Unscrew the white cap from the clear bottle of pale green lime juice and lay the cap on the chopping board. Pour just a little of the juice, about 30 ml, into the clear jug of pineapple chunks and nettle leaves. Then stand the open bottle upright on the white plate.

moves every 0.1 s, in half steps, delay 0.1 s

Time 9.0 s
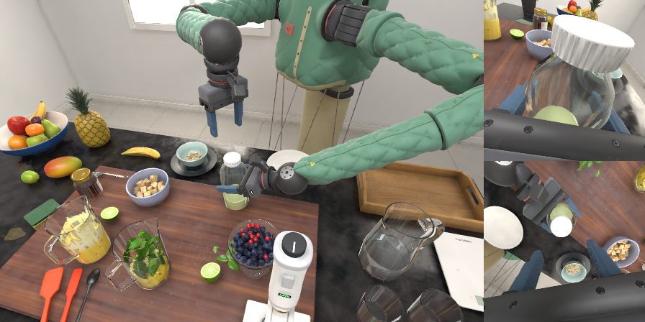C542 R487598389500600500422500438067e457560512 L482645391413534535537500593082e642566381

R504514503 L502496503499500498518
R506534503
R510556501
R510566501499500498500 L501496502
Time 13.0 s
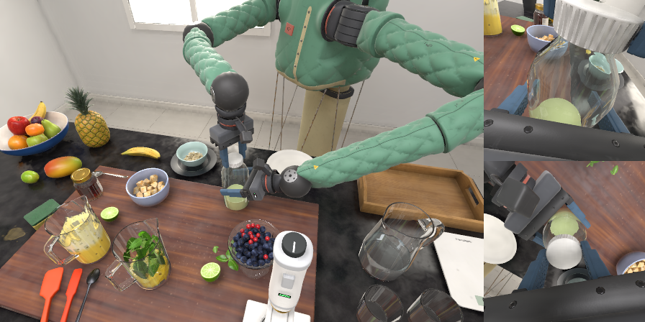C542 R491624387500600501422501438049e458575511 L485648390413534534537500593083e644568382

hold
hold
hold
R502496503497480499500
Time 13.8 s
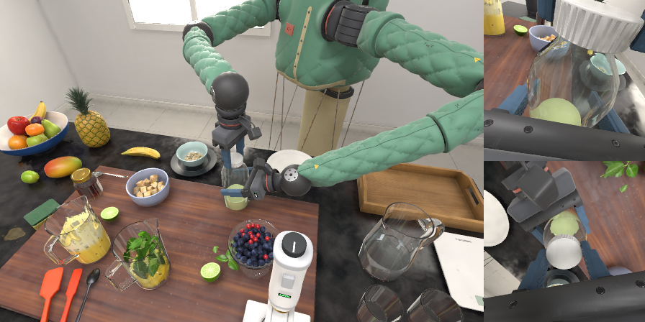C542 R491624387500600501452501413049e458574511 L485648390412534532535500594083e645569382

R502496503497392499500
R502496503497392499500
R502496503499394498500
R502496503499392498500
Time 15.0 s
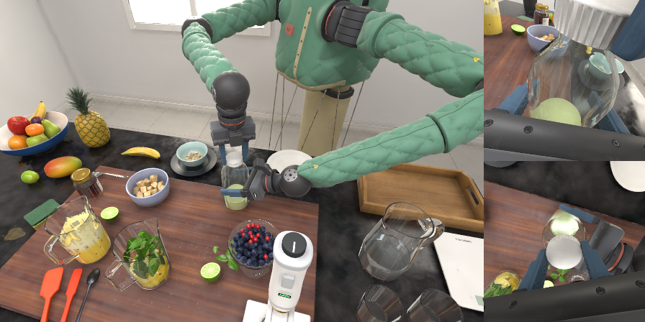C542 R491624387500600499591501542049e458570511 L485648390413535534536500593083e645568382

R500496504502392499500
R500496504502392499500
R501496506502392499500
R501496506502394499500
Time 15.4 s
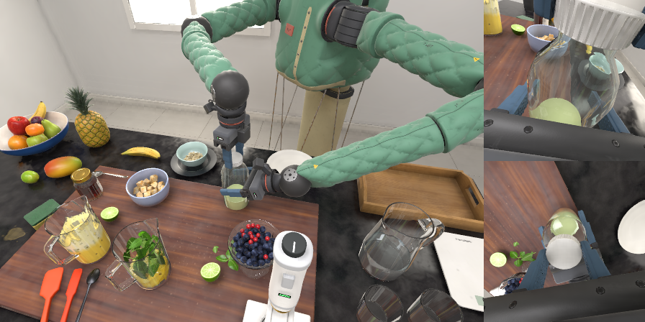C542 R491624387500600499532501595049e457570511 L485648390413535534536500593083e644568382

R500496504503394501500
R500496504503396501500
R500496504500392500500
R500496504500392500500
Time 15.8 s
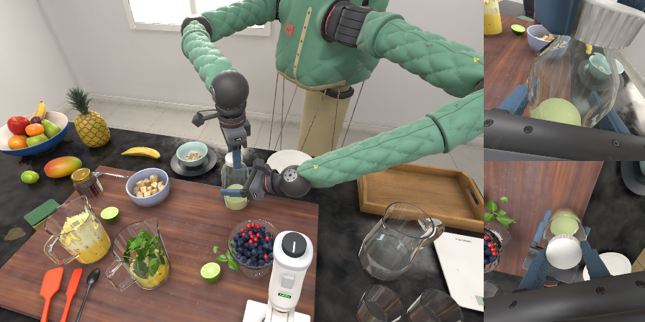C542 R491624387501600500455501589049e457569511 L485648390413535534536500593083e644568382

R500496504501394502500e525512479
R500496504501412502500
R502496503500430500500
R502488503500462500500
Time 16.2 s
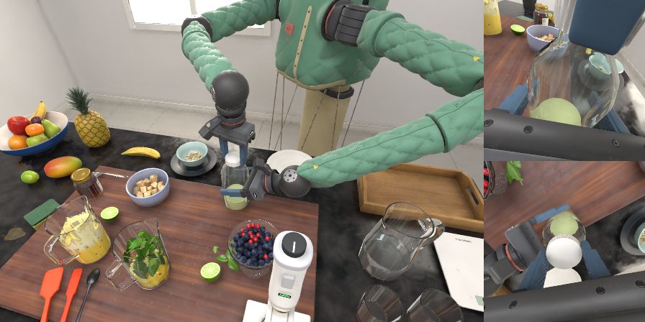C542 R491624388500600501411500546049e458569511 L485648390413535534537500593083e644568382

R501480502500488500500
hold
R500492504 L501496502
hold
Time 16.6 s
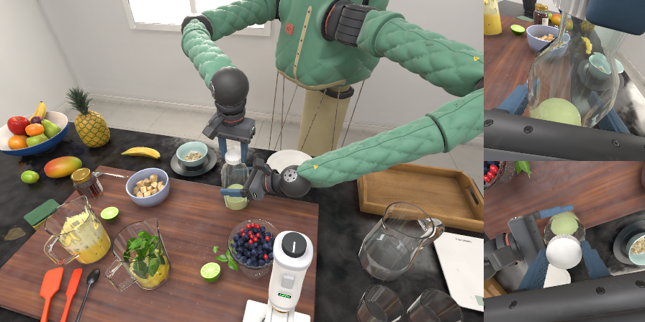C542 R491621387500600501407500536049e458568511 L485648390413534534537500593083e644568382

hold
R502476503
R496458505
R469460510498506501500
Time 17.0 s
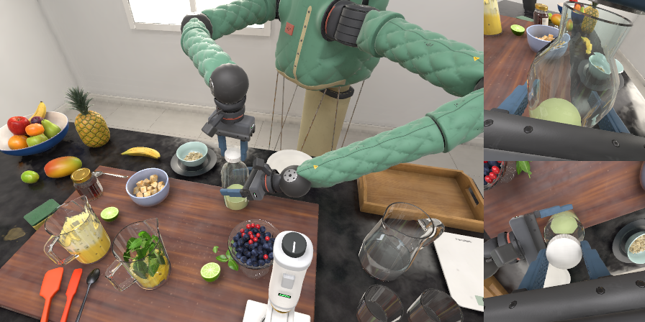C542 R491618387500600501407500537049e458567511 L485648390413534534537500593083e644568382

R441474517500514500500
R417490523500520500500
R404504526500522500500
R406516525500522500500
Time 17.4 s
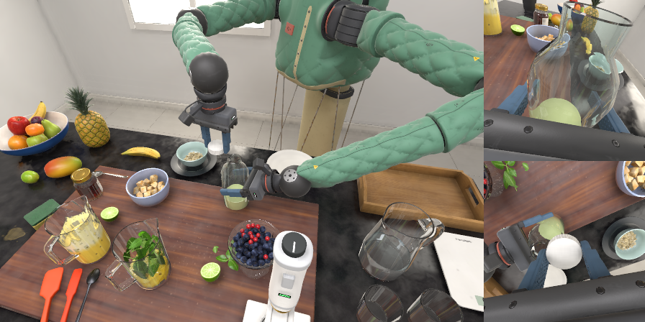C542 R474615391500600500413500549049e451564517 L485648390413535534537500593083e644568382

R419526522500520500500
R435540518500518500500
R450556514498518501500
R466576512498516501500
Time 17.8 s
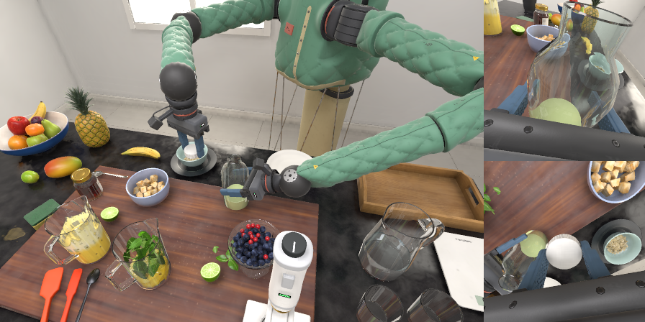C542 R459624395501600500421500561049e446569522 L485648390413534534537500593083e644568382

R476590511500512500500
R486598508500510500500
R488600507498512501500
R490598508499512503500
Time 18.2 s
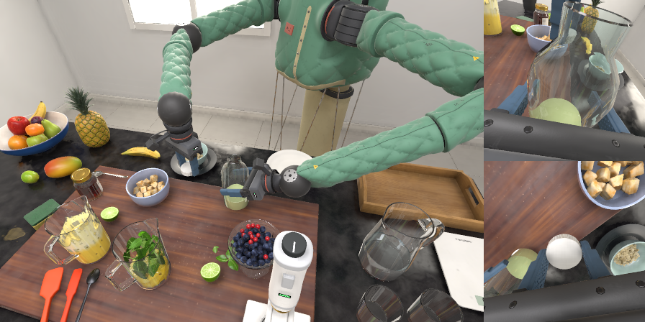C542 R454646396501600500426500568049e445580523 L485648390413535534537500593083e644568382

R490590506500510500500
R493566504500506500500
R497544506500504500500
R498518505498504501500
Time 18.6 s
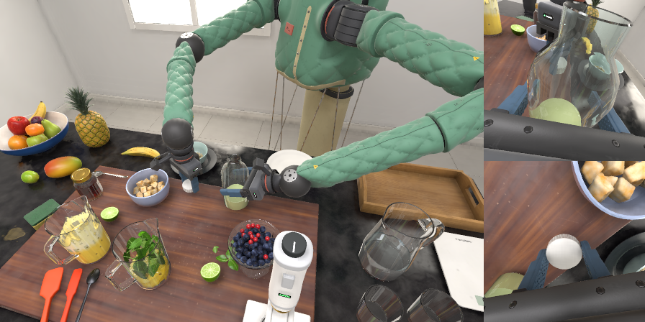C542 R453661396501600501430500571049e447588523 L485648390413534534537500593083e644568382

hold
hold
R501498502
R501498502
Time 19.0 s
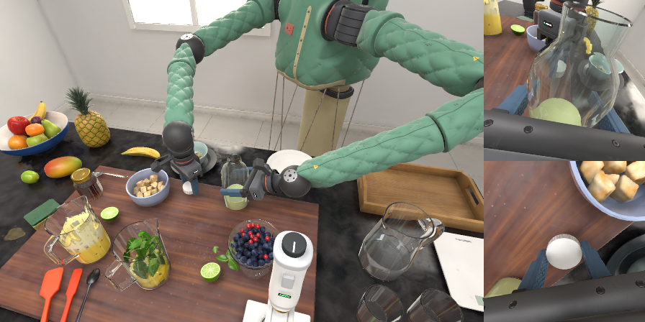C542 R452663396500600500431500573049e447589523 L485648390413534534537500593083e644568382

R502504503
R500514504
R500522504
R502524503
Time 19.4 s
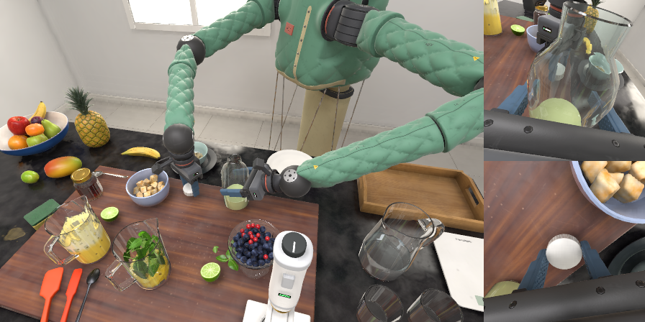C542 R452666396500600500431500573049e447590523 L485648390413534534537500593083e644568382

R502516503
hold
R499498503500500500525
hold
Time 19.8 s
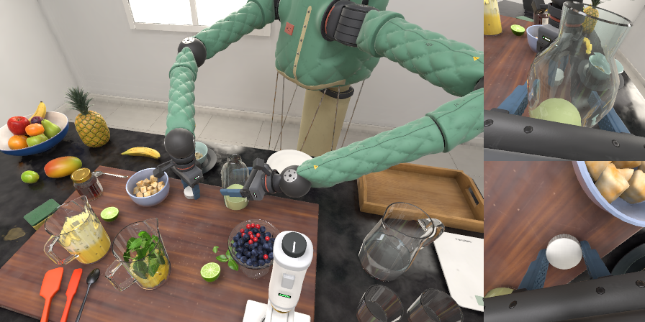C542 R452669396500600500431500572049e448592523 L485648390413534534537500593083e644568382

R502498503
hold
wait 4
R499496503
hold
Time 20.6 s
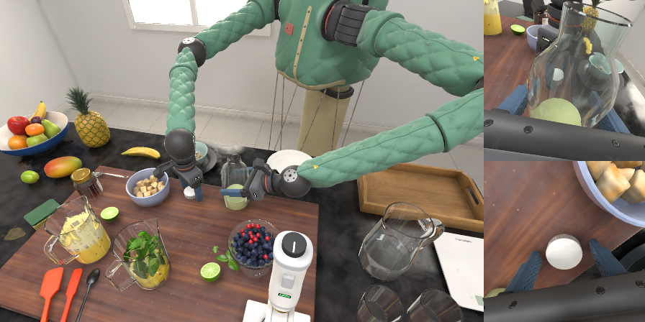C542 R452669396500600500431500572074e448592523 L485648390413534534537500593083e644568382

hold
hold
R500476504
R499450503
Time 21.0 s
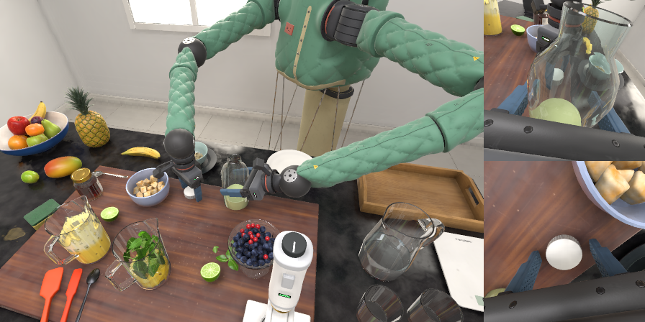C542 R452668396500600500431500572074e448592523 L485648390413535534537500593083e644568382

R501422502498500501500
R502406503497500502500e502468487 L502494503
R499398503497500502500 L502478503
R498392501494500501500 L502458503e502502499
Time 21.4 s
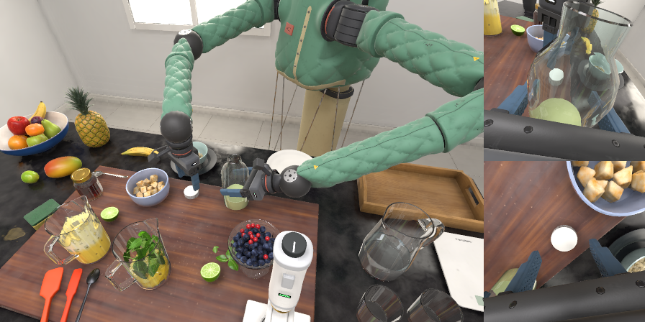C542 R452649396499600498431501572074e444583525 L485647390413535534537500593083e645568382

R497390502490500503500 L500434504e510500501
R496392505490500506500 L500420504e510498501
R497392502488500507500 L493416499502500499500e502494499
R494394501487500505500 L483422491504498500500
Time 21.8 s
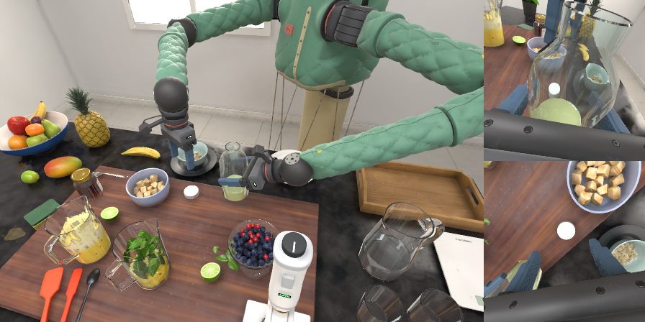C542 R451629396496600492431503572074e441573528 L484634390413535534537500593083e649568383

R491396500485500506500 L467434482508496498500
R489392497483500507500 L450442473514494497500
R490396499483500507500 L439454468518492495500
R488398500480500509512 L434462463518492495500
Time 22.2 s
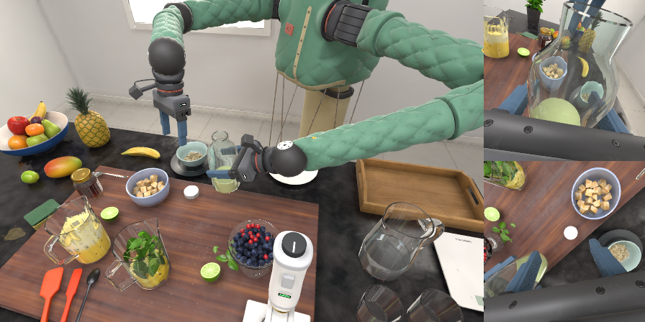C542 R449604395490597479431509572074e437559533 L474621383412534534533489594083e642563381

R486406499473500513500 L431464463518490495500e413480480
R479416500463500516528e480484530 L431464463519490494500e410476482
R477432499458500519500e475502537 L436466467519492494500e414480486
R472442499454500521514 L439470468521492493500e415488488
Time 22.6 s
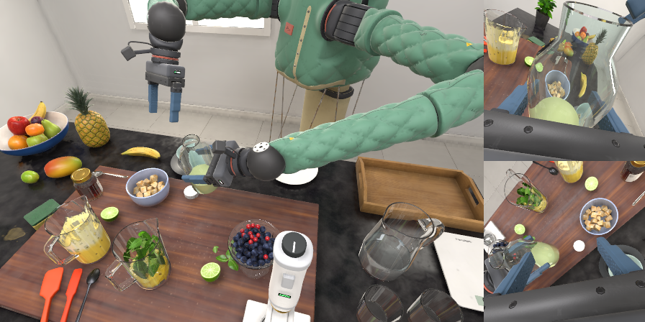C542 R445588394481589459430517569102e432553540 L460616376412533534527476593083e631559379

R478456498461498517500 L444472469522492495500e422490491
R488470500473498513500 L453478473524492494500e427496492
R497484499 L460482477527494494500e431500495
R501492502497500502500 L464484481527496494500e434504496
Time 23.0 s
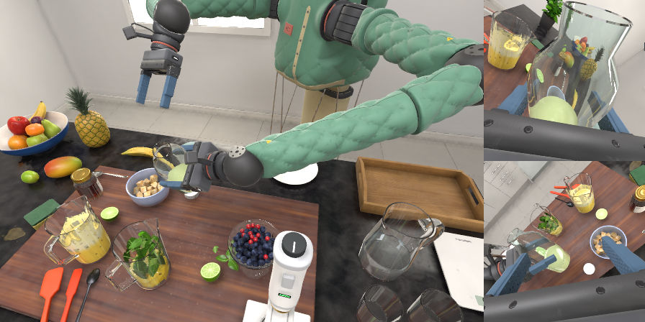C542 R440580393472574439427525563110e426553550 L447611368412530536520456587083e615555377

L468488483527496494500e436508496
L472488486528494493500
L473490488529496495500
L473488488529496495500
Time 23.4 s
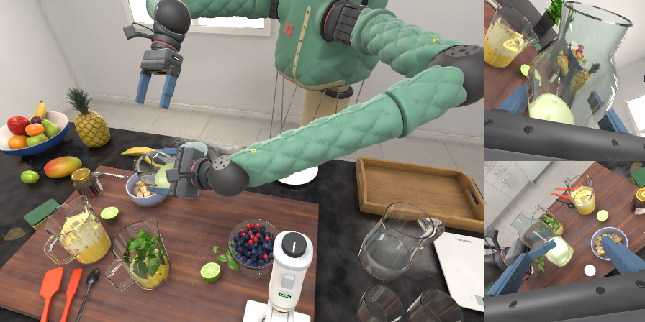C542 R441580393472574439427525563110e426553550 L440610364412526539515437576083e606556377

L477492492528496493500
L482494492528496493500
R502496503 L487498493528498496500
L491498496529498495500
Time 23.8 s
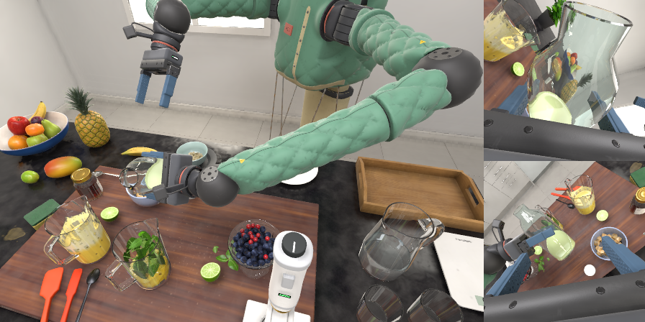C542 R441580393472574439427525563110e426553550 L435610362412521543511421561083e600557377

L495500496529498495500
L498500497529500495500e455516502
L500504500529500495500
L498502501528500496500
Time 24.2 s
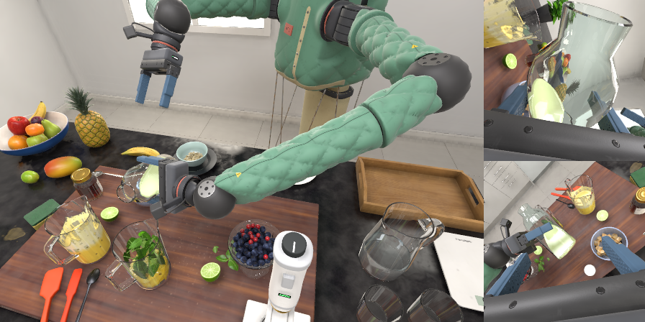C542 R441580393472574439427525563110e426553550 L435611360412515546507411544083e597559377

L501502502523500496500
L503500501520500496500
L503500501520500496500
L501500502520500498500
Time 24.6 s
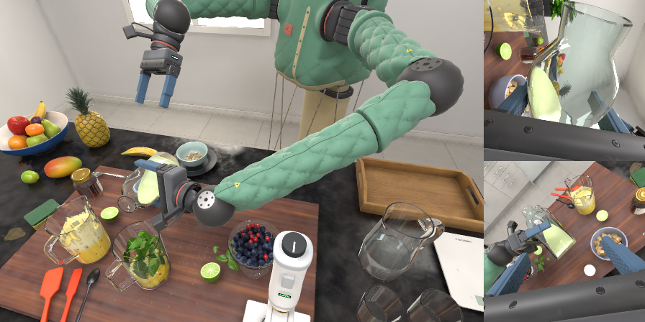C542 R441580393472574439427525563110e426553550 L435613360413509548504404526083e595562377

L500500500520500498500
L501500502519500497500
L501498502516500496500
L501496502511500499500
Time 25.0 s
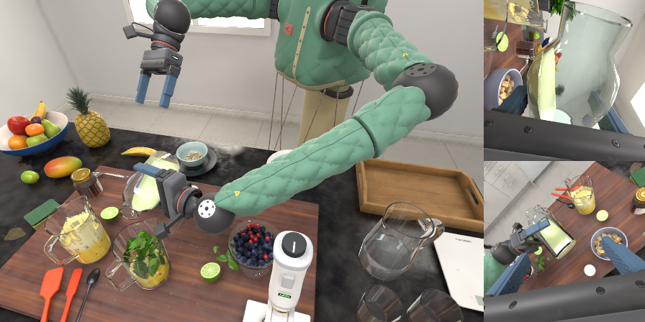C542 R441580393472574439427525563110e426553550 L434614359413505549502401513083e594564377

L502496503506500499500
hold
hold
hold
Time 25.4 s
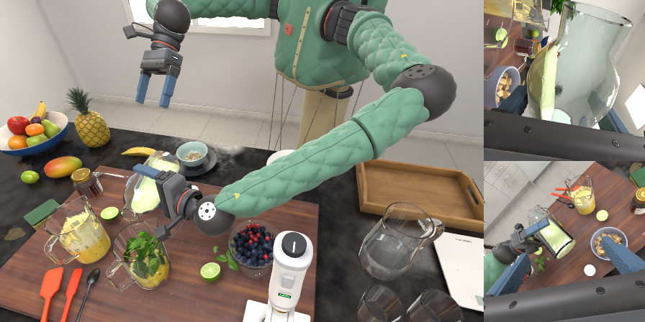C542 R441580393472574439427525563110e426553550 L434614359413504549501401510083e594564377

hold
L500492504
L499492507
hold
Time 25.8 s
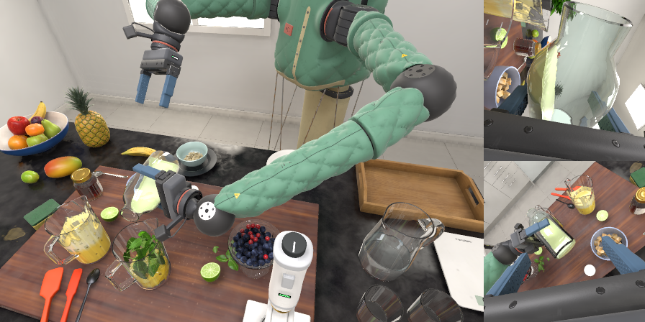C542 R441580393472574439427525563110e426553550 L434614359413504549501401510083e594564377

hold
hold
hold
hold
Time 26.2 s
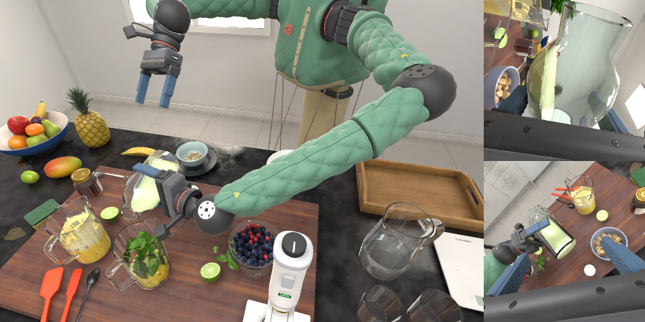C542 R441580393472574439427525563110e426553550 L434614360413504549501401510083e594564377

hold
hold
hold
L501494502503500501500e468506504
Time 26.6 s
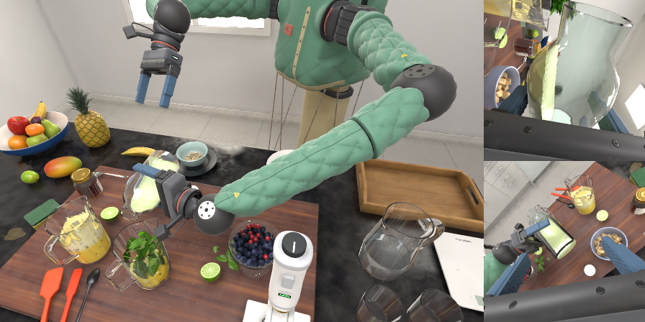C542 R441580393472574439427525563110e426553550 L434614360413504549501401510083e594564377

L503494501
L503494501504500500500
L503496501506500499500
L503496501508500498500
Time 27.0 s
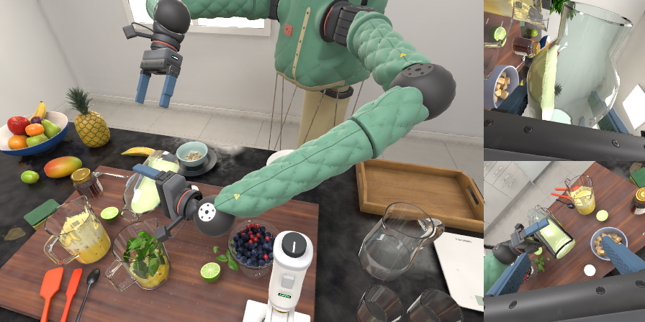C542 R440580393472574439427525563110e426553550 L434614359413502550501400507083e593564377

L501494502509498500500
L501494502509500500500
L501494502508500498500
L501492502508500498500
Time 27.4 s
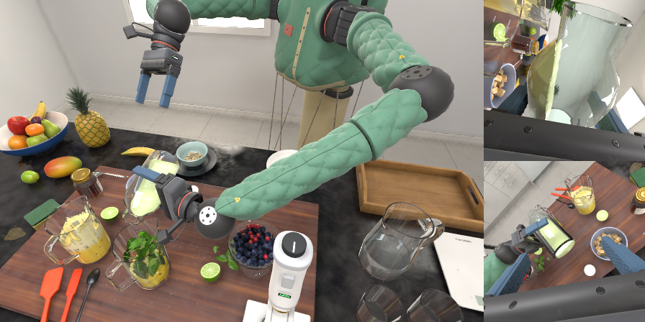C542 R441580393472574439427525563110e426553550 L434614358413500549500400500083e593565377

L502490503506500499500
L502490503504500500500
L502490503504500500500
hold
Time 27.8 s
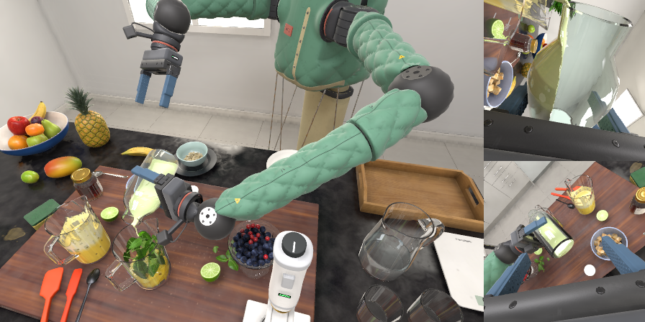C542 R441580393472574439427525563110e426553550 L434614358413499549500400497083e593565377

hold
hold
hold
hold
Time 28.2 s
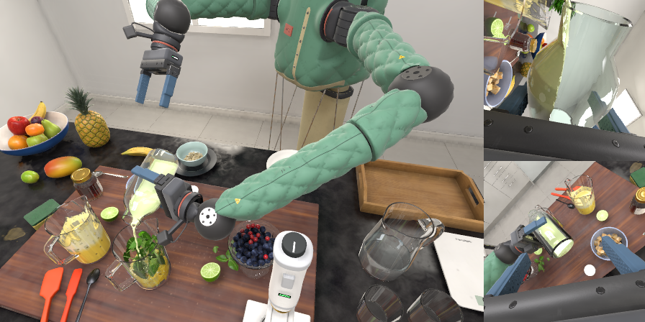C542 R440580393472574439427525563110e426553550 L435614358413498549500400496083e593565377

hold
hold
hold
hold
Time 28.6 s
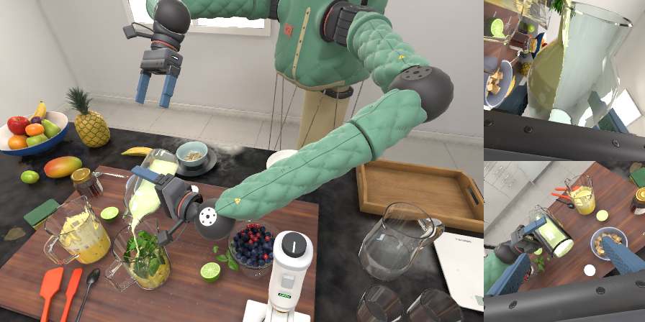C542 R441580393472574439427525563110e426553550 L435614358413498549500400496083e593565377

hold
hold
hold
hold
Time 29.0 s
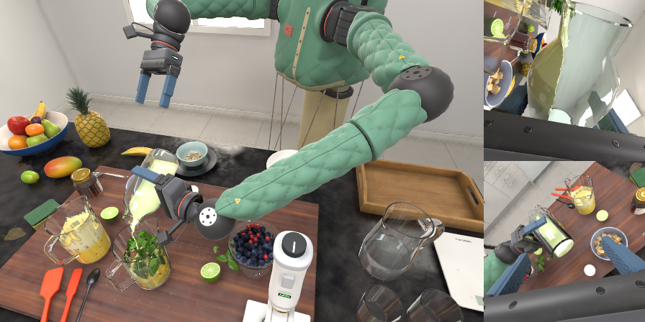C542 R441580393472574439427525563110e426553550 L435614358413498549500400496083e593565377

hold
hold
hold
hold
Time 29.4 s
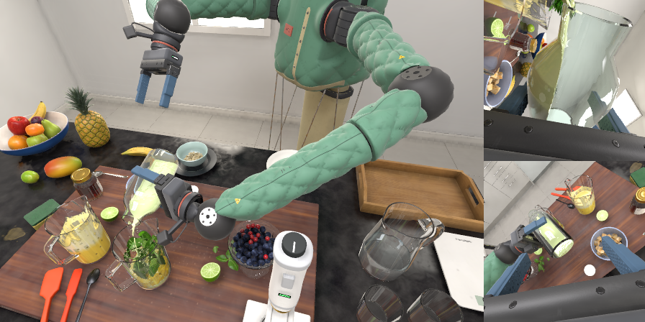C542 R441580393472574439427525563110e426553550 L435614358413498549500400496083e593565377

hold
hold
hold
L500496504497500499500
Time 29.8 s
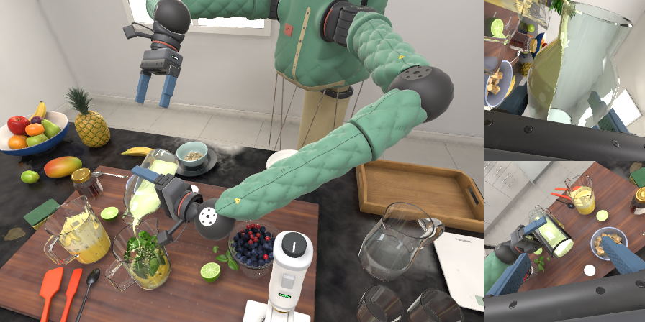C542 R441580393472574439427525563110e426553550 L435614358413498549500400496083e593565377

L500498504494500501500
L501498506490500503500
L503496505489500501500
L503494505489500501500
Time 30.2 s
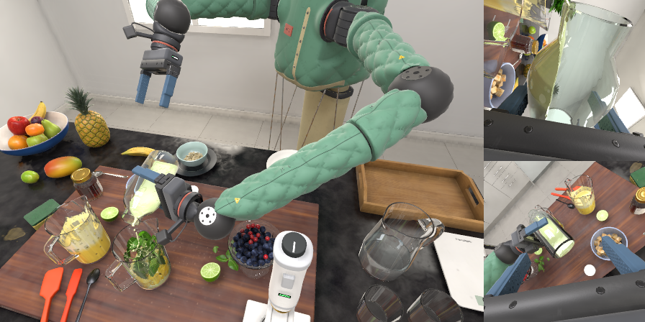C542 R440580393472574439427525563110e426553550 L434614359413500549501400502083e593565377

L501494506489500501500
L500494504492500502500
L502492503494500501500
hold
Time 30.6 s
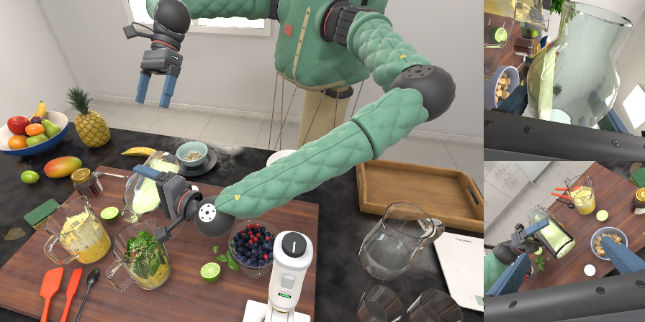C542 R441580393472574439427525563110e426553550 L434614359413503549502400509083e593564377

hold
hold
hold
hold
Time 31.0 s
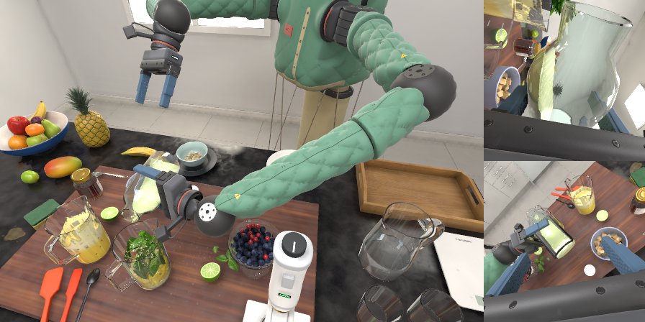C542 R441580393472574439427525563110e426553550 L435614359413503549502401510083e594564377

hold
hold
hold
hold
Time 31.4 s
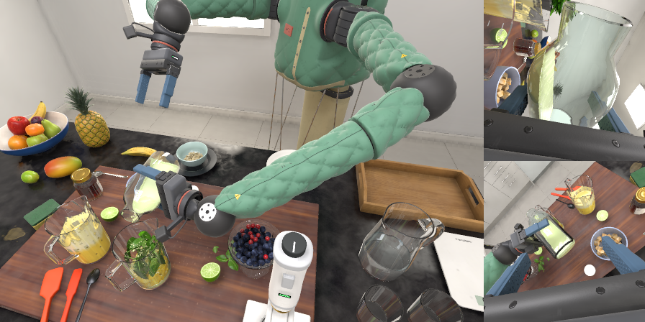C542 R441580393472574439427525563110e426553550 L435614359413503549502401510083e594564377

hold
hold
hold
hold
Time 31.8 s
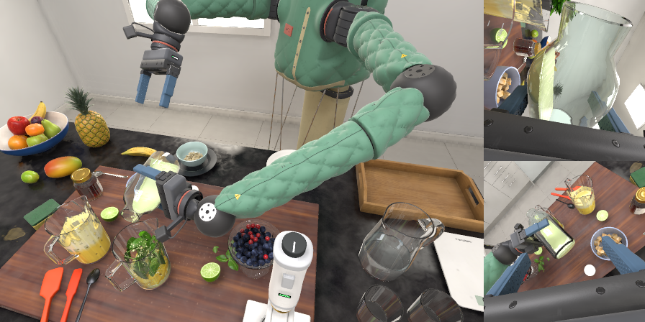C542 R441580393472574439427525563110e426553550 L435614359413503549502401510083e594564377

hold
hold
hold
hold
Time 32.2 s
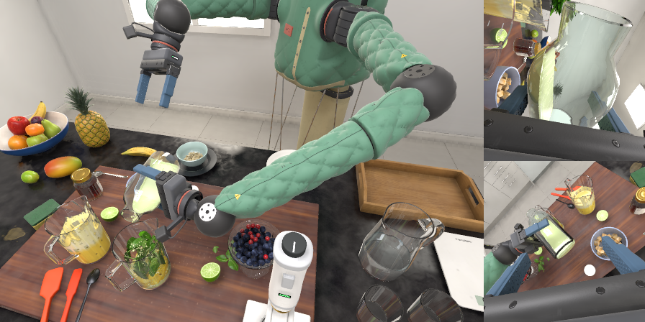C542 R441580393472574439427525563110e426553550 L435614359413503549502401510083e594564377

hold
hold
hold
hold
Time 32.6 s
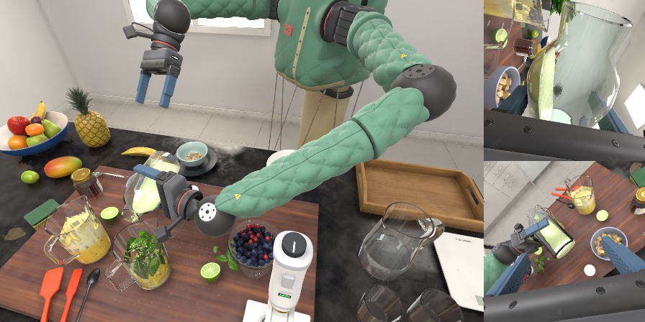C542 R441580393472574439427525563110e426553550 L435614359413503549502401510083e594564377

hold
hold
hold
hold
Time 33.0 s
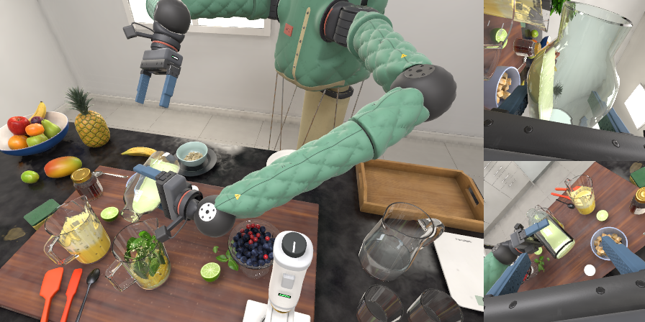C542 R441580393472574439427525563110e426553550 L435614359413503549502401510083e594564377

hold
hold
hold
hold
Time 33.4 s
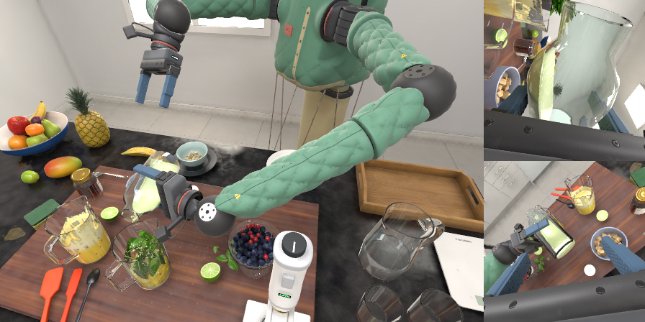C542 R441580393472574439427525563110e426553550 L435614359413503549502401510083e594564377

hold
hold
hold
hold
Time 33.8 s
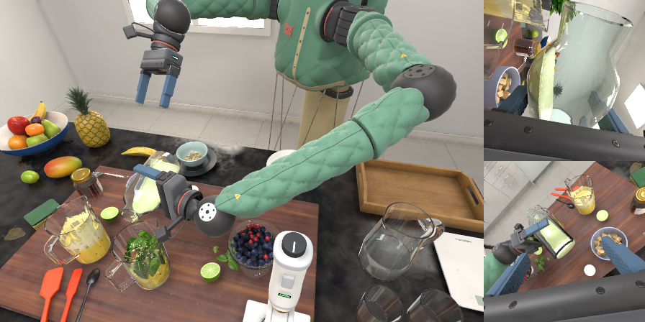C542 R441580393472574439427525563110e426553550 L435614359413503549502401510083e594564377

hold
hold
hold
hold
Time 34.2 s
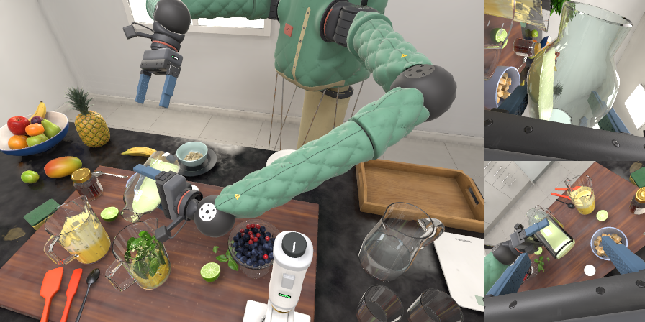C542 R441580393472574439427525563110e426553550 L435614359413503549502401510083e594564377

hold
hold
hold
hold
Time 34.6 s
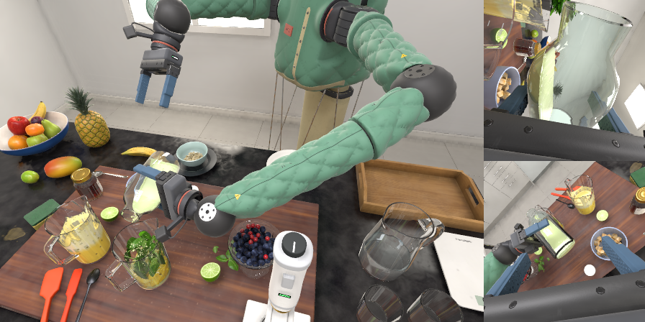C542 R441580393472574439427525563110e426553550 L435614359413503549502401510083e594564377

hold
hold
hold
hold
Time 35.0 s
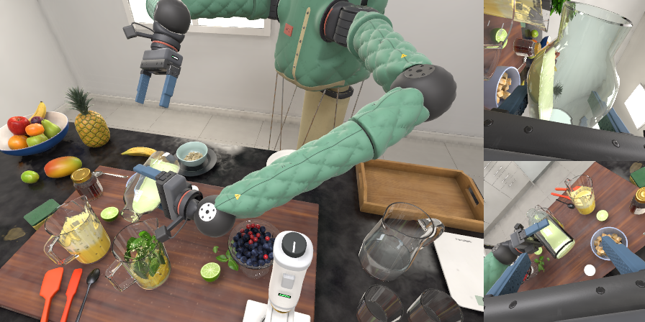C542 R441580393472574439427525563110e426553550 L435614359413503549502401510083e594564377

hold
hold
hold
hold
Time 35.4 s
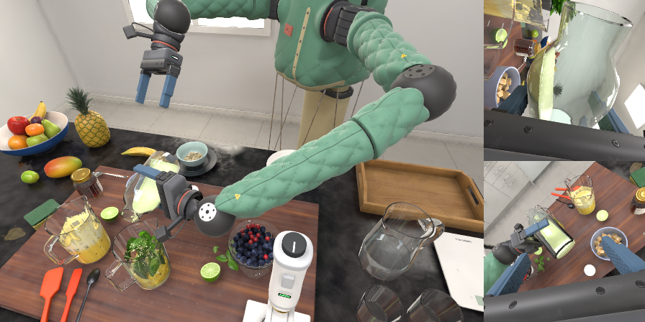C542 R441580393472574439427525563110e426553550 L435614359413503549502401510083e594564377

L500492504494500501500
L501490506486500503500
L501486506479500503500
L503486505472500504500e479490503
